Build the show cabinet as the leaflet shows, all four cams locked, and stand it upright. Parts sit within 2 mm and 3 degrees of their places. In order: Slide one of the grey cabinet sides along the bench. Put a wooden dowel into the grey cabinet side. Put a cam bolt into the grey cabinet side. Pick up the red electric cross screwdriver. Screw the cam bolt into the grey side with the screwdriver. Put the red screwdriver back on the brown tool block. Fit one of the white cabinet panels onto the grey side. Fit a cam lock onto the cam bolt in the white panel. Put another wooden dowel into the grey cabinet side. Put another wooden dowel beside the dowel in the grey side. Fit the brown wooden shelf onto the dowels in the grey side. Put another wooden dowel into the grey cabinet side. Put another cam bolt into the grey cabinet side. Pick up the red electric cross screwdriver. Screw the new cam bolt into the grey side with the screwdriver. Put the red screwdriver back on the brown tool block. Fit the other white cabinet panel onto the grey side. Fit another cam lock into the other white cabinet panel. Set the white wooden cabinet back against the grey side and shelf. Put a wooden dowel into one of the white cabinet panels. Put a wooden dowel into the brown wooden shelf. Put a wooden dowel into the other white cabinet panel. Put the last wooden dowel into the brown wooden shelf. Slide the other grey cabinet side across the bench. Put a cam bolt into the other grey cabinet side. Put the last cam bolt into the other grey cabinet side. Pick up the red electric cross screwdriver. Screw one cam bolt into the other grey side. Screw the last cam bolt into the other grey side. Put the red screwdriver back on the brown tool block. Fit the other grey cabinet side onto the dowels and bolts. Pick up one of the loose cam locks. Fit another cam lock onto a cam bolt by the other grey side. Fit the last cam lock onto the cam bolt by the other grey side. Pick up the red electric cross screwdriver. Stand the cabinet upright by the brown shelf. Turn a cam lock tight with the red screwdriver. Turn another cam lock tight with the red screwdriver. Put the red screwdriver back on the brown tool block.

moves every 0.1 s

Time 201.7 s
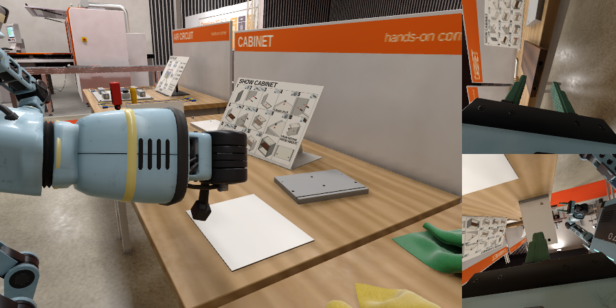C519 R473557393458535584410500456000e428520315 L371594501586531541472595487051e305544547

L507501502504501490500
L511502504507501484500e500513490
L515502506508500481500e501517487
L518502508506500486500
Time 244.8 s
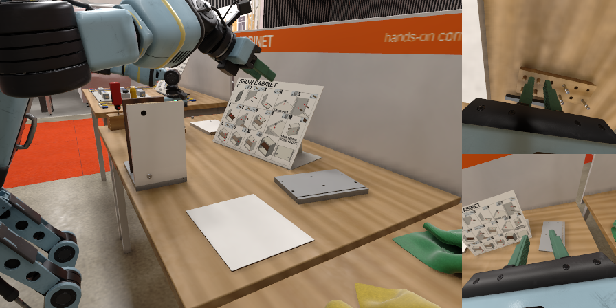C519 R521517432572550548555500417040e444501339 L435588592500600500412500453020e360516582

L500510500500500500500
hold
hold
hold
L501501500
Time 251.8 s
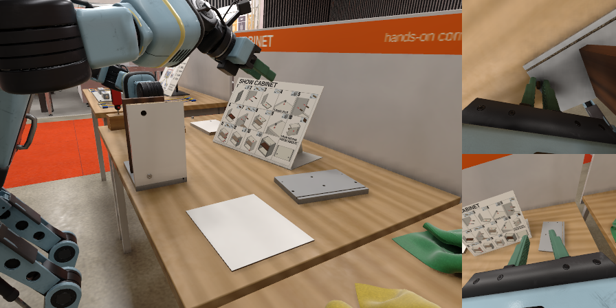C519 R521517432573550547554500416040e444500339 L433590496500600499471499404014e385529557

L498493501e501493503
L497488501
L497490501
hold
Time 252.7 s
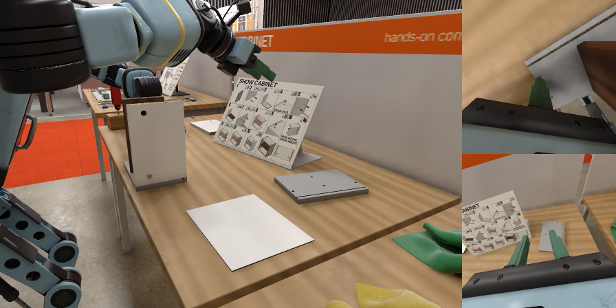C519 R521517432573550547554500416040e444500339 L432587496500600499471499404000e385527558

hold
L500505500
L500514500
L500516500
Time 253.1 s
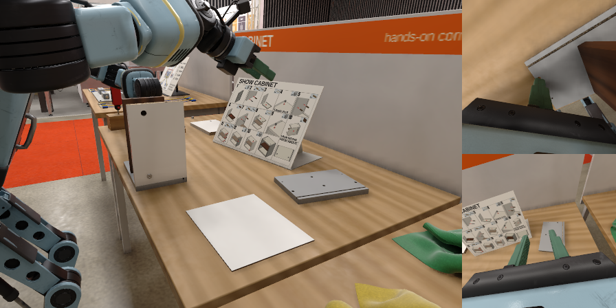C519 R520517432573550547554500416040e444500339 L432588496501600499471499404000e385527558

L500515500
L500515500
hold
hold
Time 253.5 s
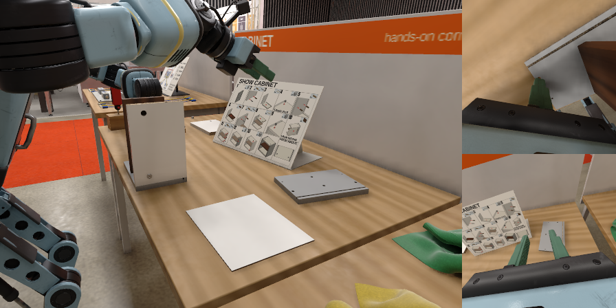C519 R520517432573550547554500416040e444500339 L432588496501600499471500404000e385527558

L500510500500500501520
L500504500
L500492503
L498479507500502500500
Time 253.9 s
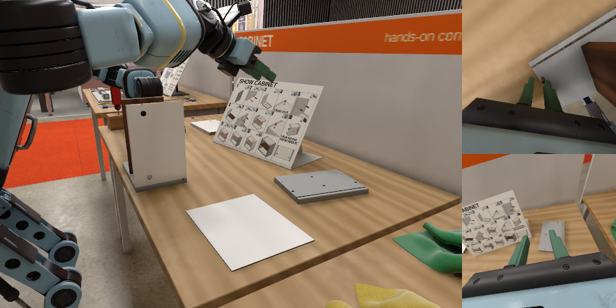C519 R521517432573550547554500416040e444500339 L432587497499600499471499404020e385527558

L498476521500506499500
L496484536500509500500
L495493549500512500500e476486531
L495498555500514500500e471486532
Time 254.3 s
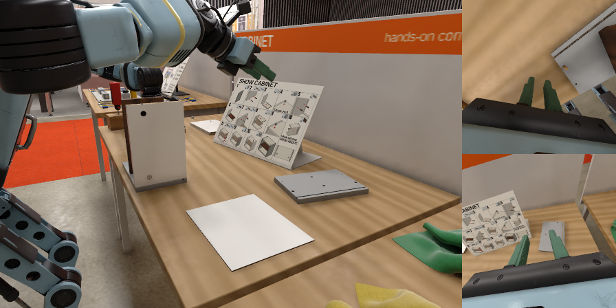C519 R521517432573550547554500416040e444500339 L430580511500600500459500409020e378521568

L494500557500515501500
L494500558500515500500
L494501558500514500500
L494501558500514500500
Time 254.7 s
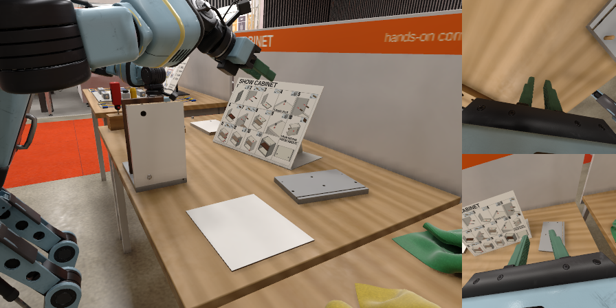C519 R521517432573550547554500416040e444500339 L427580539500600499438499421020e364517580

L494500558501515500500
L494500558501515500500e475489514
L494501557500515501500e478489512
L494501557500515501500
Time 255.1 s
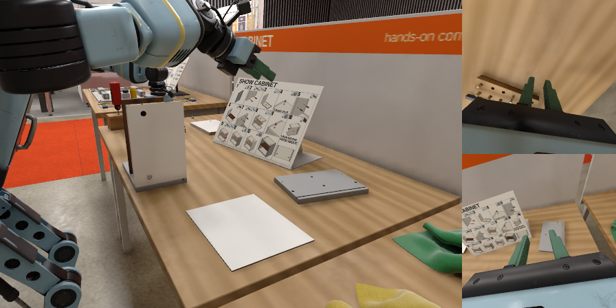C519 R521517432573550547554500416040e444500339 L425580561500600499424499435020e352513586

L494501555500514500500
L495500552501513499500
L496500539501510500500
L497500525500507500500
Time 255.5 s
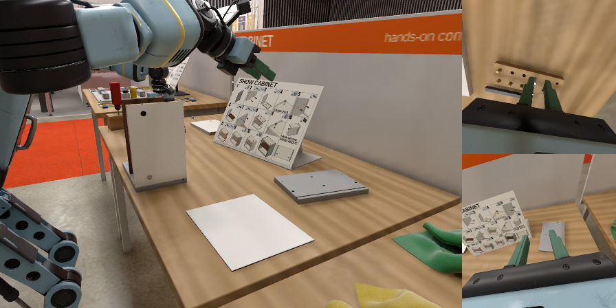C519 R521517432573550547554500416040e444500339 L422580583500600499413499451020e346511588

L499500511
hold
hold
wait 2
L501510500
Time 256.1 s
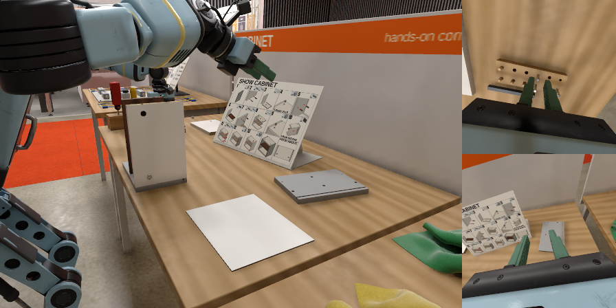C519 R521517432573550547554500416040e444501339 L422580585500600499412500452020e346511588

L501518500501500500500
L501520501
L501516501
L500510500
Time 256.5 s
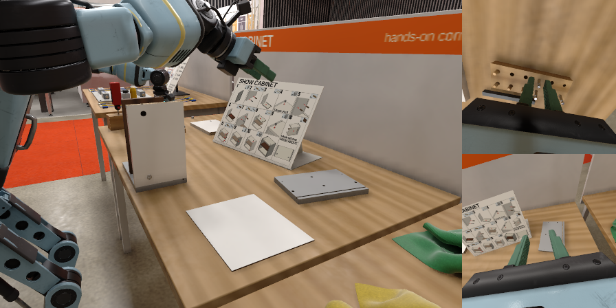C519 R521517432573550547554500416040e444501339 L422588585500600500412500452020e347514587

hold
L500500500
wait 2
L500502500e500497500
L499503500499501500500
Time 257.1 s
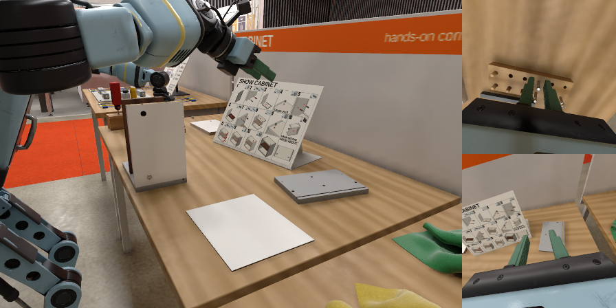C519 R521517432573550547554500416040e444500339 L422589585500600500412500452020e347514587

L500501500
L500501500500500500500
hold
hold
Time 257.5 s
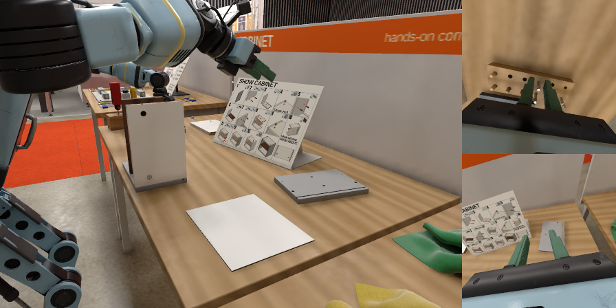C519 R521517432573550547554500416040e444500339 L422589585500600500412500453020e347514587

L500500500500500500480
hold
hold
hold
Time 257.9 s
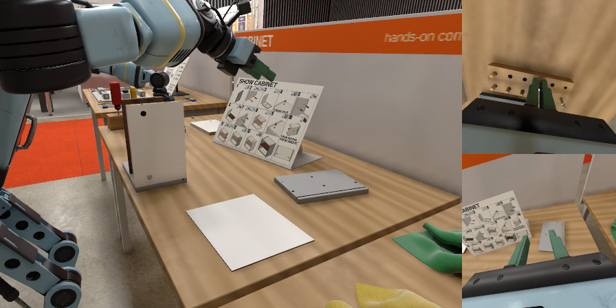C519 R521517432573550547554500416040e444500339 L422589585500600500412500453005e347514587

hold
hold
L500495500
L499489500
L499481499
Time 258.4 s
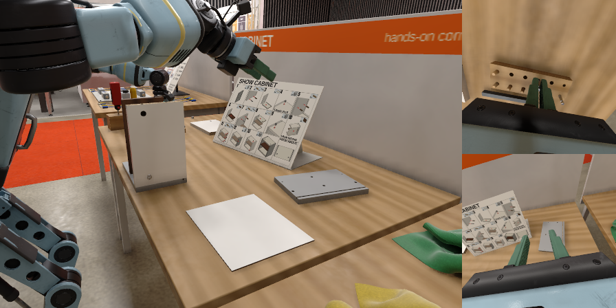C519 R521517432573550547554500416040e444500339 L422587585500600500412500453005e347513587

L500477495
L500480483
L499486470
L498495457
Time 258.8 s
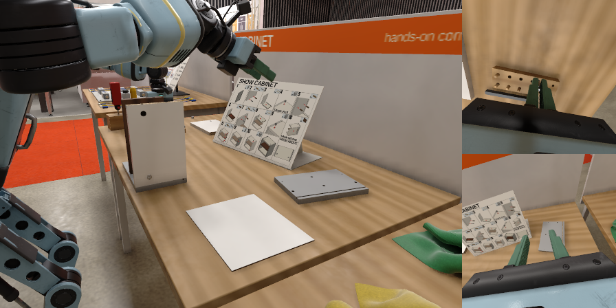C519 R521517432573550547554500416040e444500339 L422578576500600500412500453005e346511588

L497501448e509502497
L497504444e512502496
L498503444
L497503443
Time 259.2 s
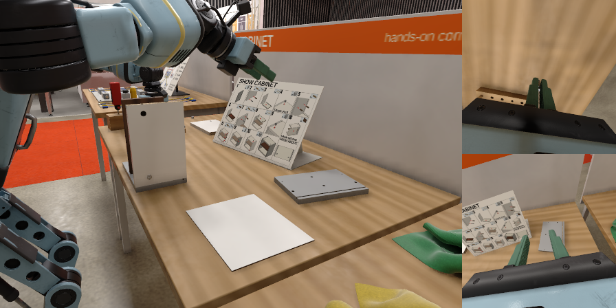C519 R521517432573550547554500416040e444500339 L421579552500600500412500453005e351512586

L497504444
L498503444
L498503444
L497503444e529509482
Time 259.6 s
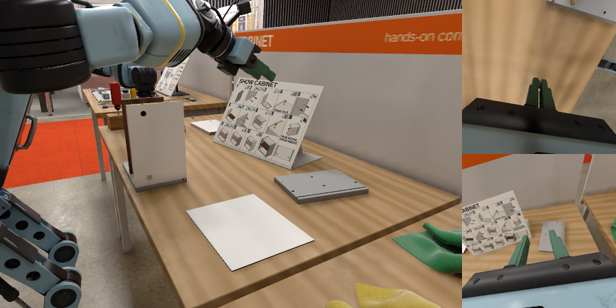C519 R521517432573550547554500416040e444500339 L420581527500600500412500453005e362517581

L497504444e531508479
L498503444
L498503444
L498503447
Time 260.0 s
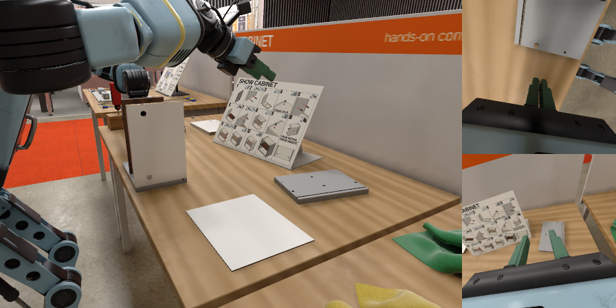C519 R521517432573550547554500416040e444500339 L419582503500600500412500453005e376521570

L497503451
L498502463
L499501477
L499501489
